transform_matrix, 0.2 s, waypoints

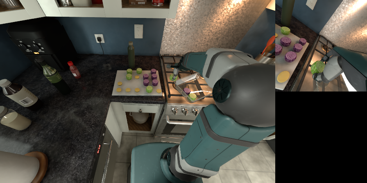R 557 -79 1062, 2 6 -100, 96 -27 0, 25, tips 15 19 124, 15 73 125, 6 44 65. Base. Head 0 50. Camera 17 173 1539, 64 0 -77, 0 -100 0
matrix: 0.268 0.963 0.020 0.557 0.962 -0.268 0.056 -0.079 0.059 0.004 -0.998 1.062; gripper: 0.025; thumb: 0.015 0.019 0.124; index: 0.015 0.073 0.125; middle: 0.006 0.044 0.065
base: 0.000 0.000 0.000
head: 0.002 0.873

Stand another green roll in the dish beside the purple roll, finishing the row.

matrix: 0.363 0.931 0.025 0.543 0.930 -0.364 0.054 -0.130 0.060 0.003 -0.998 1.056; gripper: 0.010; thumb: 0.016 0.025 0.124; index: 0.015 0.067 0.124
